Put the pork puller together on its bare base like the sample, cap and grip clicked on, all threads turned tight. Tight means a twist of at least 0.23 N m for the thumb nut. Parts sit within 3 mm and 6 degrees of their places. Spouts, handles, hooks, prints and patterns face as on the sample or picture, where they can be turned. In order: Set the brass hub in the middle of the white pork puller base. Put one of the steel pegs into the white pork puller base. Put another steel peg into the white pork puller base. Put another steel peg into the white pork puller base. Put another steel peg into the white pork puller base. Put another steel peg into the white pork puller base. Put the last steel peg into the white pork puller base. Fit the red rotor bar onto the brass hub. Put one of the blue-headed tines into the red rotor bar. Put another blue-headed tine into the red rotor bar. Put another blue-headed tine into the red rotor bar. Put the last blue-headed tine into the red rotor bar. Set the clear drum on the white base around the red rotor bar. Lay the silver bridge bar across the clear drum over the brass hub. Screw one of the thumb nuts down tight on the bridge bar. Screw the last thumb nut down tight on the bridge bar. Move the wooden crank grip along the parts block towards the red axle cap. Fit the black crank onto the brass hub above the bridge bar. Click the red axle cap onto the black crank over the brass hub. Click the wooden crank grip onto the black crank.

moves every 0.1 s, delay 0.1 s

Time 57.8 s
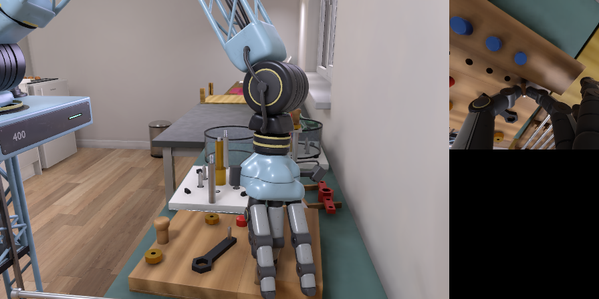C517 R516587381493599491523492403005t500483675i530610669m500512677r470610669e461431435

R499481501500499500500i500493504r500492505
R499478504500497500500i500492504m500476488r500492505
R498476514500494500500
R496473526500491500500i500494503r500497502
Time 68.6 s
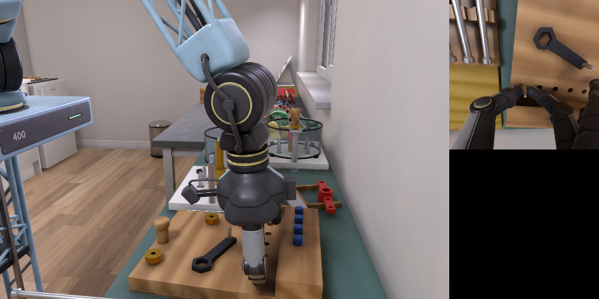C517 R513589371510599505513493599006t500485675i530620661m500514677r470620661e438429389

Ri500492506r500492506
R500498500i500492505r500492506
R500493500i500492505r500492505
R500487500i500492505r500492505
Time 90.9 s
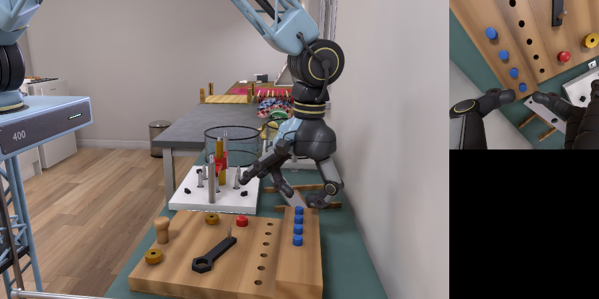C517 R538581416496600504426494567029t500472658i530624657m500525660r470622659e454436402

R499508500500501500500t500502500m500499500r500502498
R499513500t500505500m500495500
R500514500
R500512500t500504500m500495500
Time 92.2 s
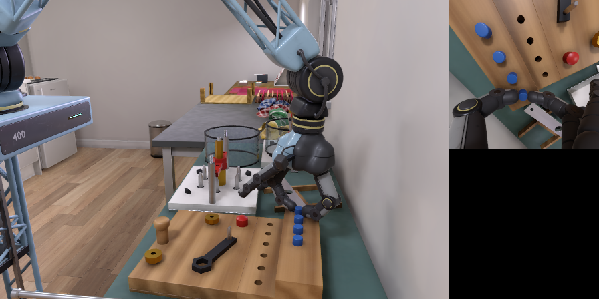C517 R538588416495600504427494568013t500479657i530621660m500515659r470619662e457440402

R500500500i500492506r500492506
R500495500t500504499i500492506r500494505
R500488500i500492505m500493497r500496503
R500479500i500492505r500497502
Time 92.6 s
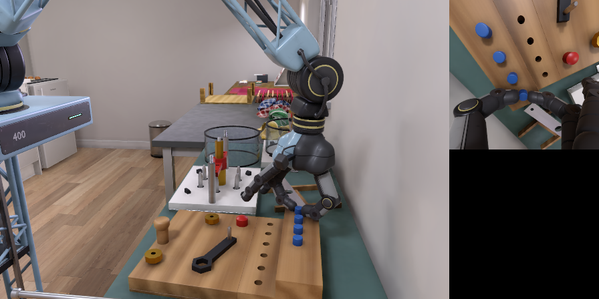C517 R538587416495600504427494568012t500480657i530612667m500515660r470611668e456439402

R500473501i500492505
R499470501500499500500i500492505
R497469503500498500500i500492505r500499500
R490468513500495500500i500494503r500498501
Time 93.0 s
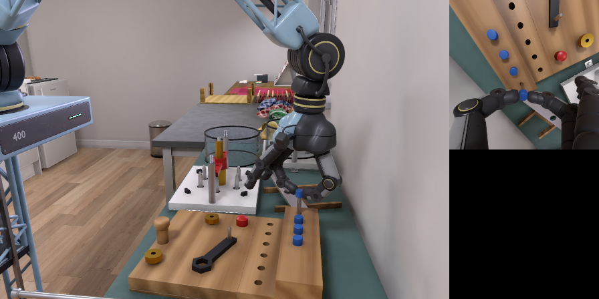C517 R538575417496600504426494567012t500480657i530602673m500515660r470608670e451432403

R481469525500493500500r500497502
R472472536500491500500r500495503
R467476542500490501500i500498501r500496502
R465481545500490501500i500498501r500499501
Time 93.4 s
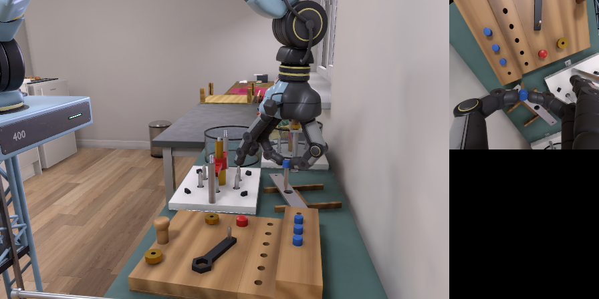C517 R528562429496600504419494559012t500480657i530597675m500515660r470604673e441420410

R464485547500490501500r500499501
R463488547500490501500
R463491546500491501500i500499500r500502498
R466495543501491501500
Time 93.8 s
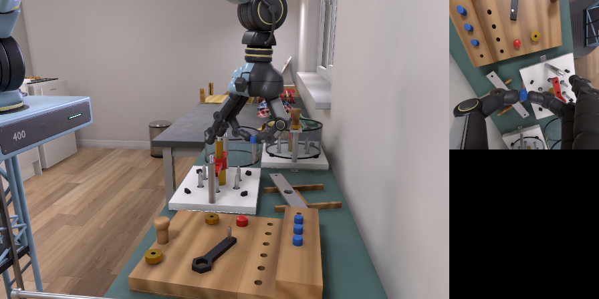C517 R512556449495600502411495546012t500480657i530596676m500515660r470603674e432410419

R471499538501492501500
R476503532501494500500r500497501
R479505527501495500500r500494503
R483507521500495501500
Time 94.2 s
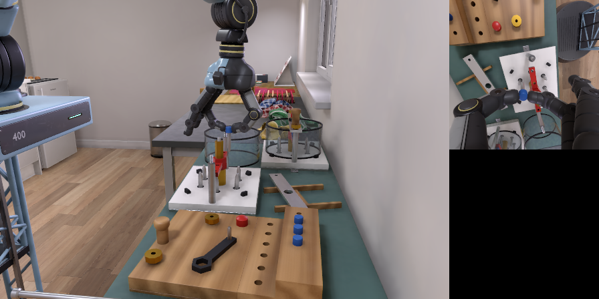C517 R500556465495600502407495536012t500480657i530595676m500515660r470604672e429407425

R487511516500496501500r500494503
R492516511
R496517506r500496502
R499515502
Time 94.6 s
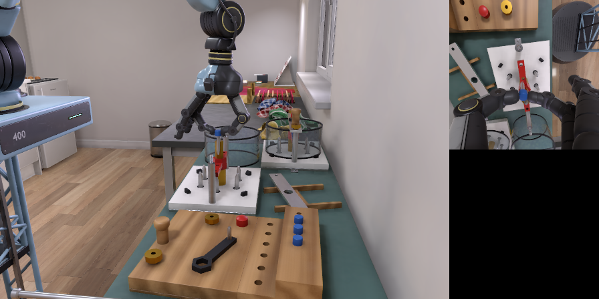C517 R495561472494600501405494532012t500480657i530595676m500515660r470597675e433408428

R500512500
R500506499
hold
hold
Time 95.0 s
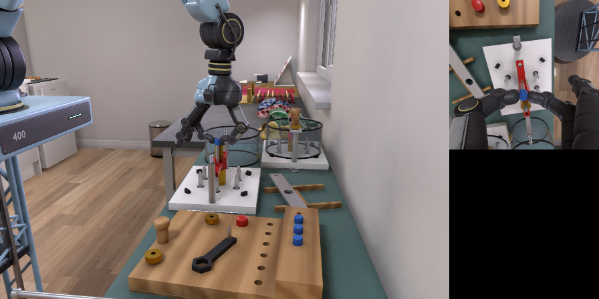C517 R495566472494600502405494532012t500480657i530595676m500515660r470596676e435410427

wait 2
R499503500
R499506500501500500500
R499507500
R500507500
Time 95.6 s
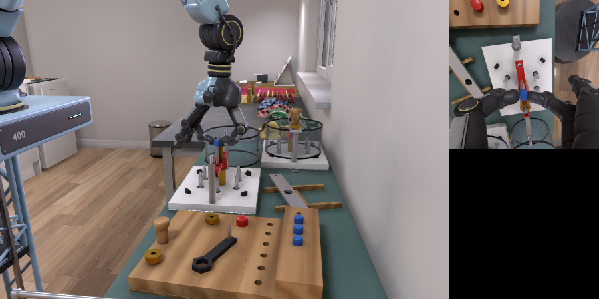C517 R495567472494600502405494532012t500480657i530595676m500515660r470596676e437411427

R500507500
R500506500
hold
hold
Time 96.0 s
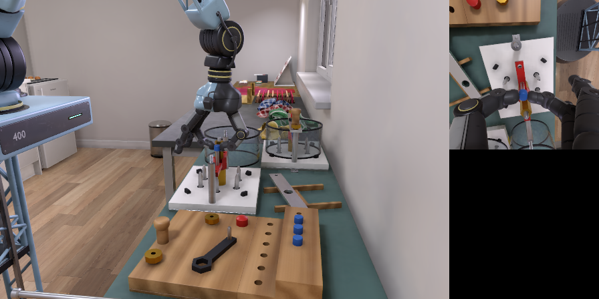C517 R495570472494600503405493532012t500480657i530595676m500515660r470596676e438412427

hold
R500505500
R500512500
R500518500
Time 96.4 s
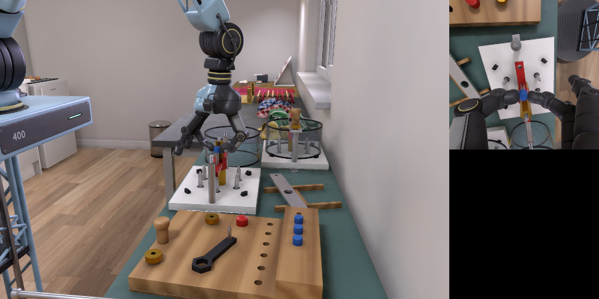C517 R495573472494600502405494532012t500480657i530595676m500515660r470596676e440413427

R500520501t500503499m500494498r500499500
R500516501t500501499m500498499
R500511500t500499500m500501500r500501500
Rr500501500
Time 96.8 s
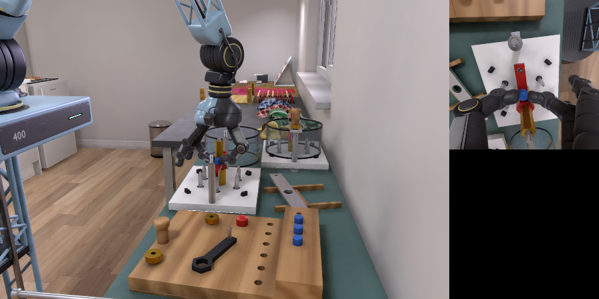C517 R495580472494600502405493532014t500479657i530595676m500516660r470595676e445417428

R499501500t500499500
Rt500499500m500501500
Rt500496500m500503500
Rt500492501i500510495m500509500r500509495
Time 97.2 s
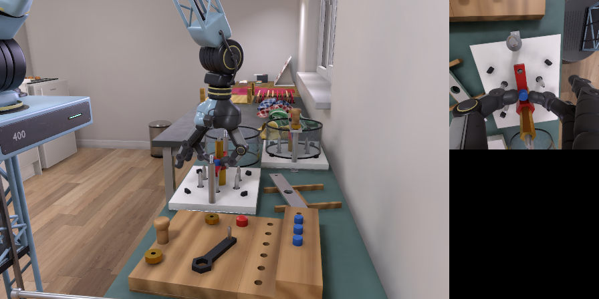C517 R495580472494600502405494532017t500478657i530595676m500517660r470596676e445417428

Rt500492500i500517491m500509500r500516490
Rt500496500i500517490r500517490
Rt500499500i500516489m500503500r500518488
Ri500514489r500514490
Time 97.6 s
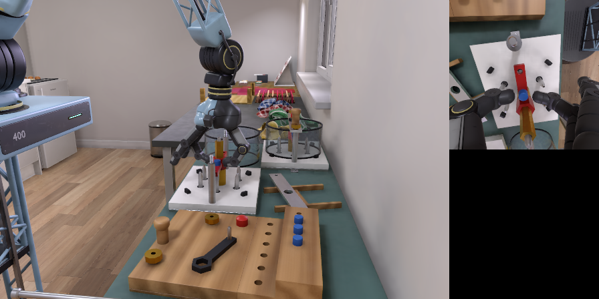C517 R495580472494600502405494532031t500471657i530612666m500526660r470614666e445417428

Ri500511491r500510492
R500499500t500501500i500507494m500499500r500506495
R500494500i500504497
R501487498
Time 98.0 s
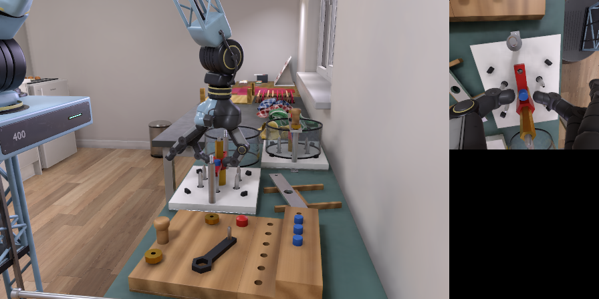C517 R495579472494600502405494532030t500472657i530623658m500526660r470624657e445417428

R506478490500502500500
R513473480500504500500
R522475465500505500500
R530480454500505500500
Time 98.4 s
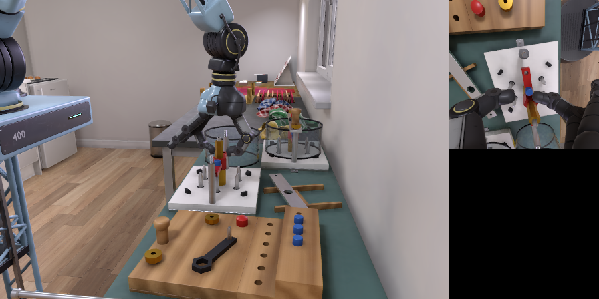C517 R500569463495600503407494536030t500472657i530624657m500525660r470625657e438413423

R533486448500506501500
R534491447500506500500
R534496447499505500500e505511480
R534500446499505500500e508514481
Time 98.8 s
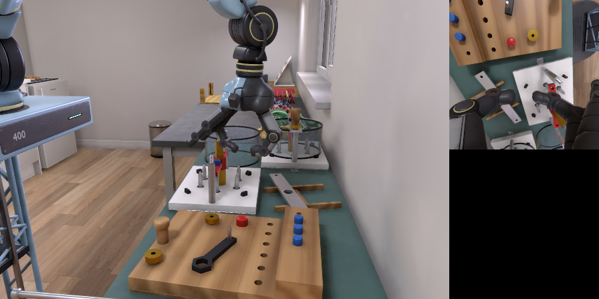C517 R515564440494600503410493544030t500472657i530624657m500525660r470625657e438417411

R534504447500506499500
R533509447500506499500
R531516451499505499500
R528523456499504499500
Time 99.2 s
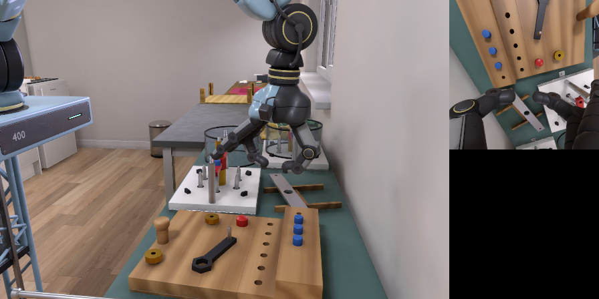C517 R529568417494600504414493551030t500472657i530624657m500525660r470625657e444426401

R521527468499503499500
R513528480499502499500
R506522492
R502514498
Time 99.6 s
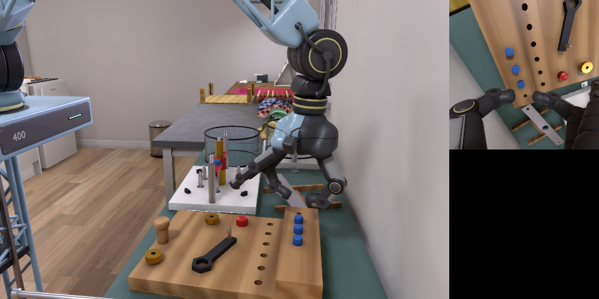C517 R536579407494600504416493554029t500472657i530624657m500525660r470625657e450436396

R500506500
hold
hold
hold
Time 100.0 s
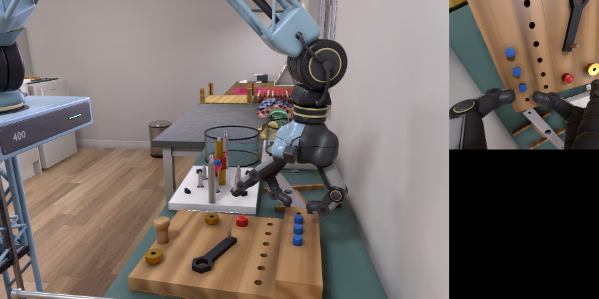C517 R536581407495600503416494554029t500472657i530624657m500525660r470625657e451437396

R500500500
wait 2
R500504500
R500508500t500501500m500498500
R500513500t500504500m500495500
R500515500
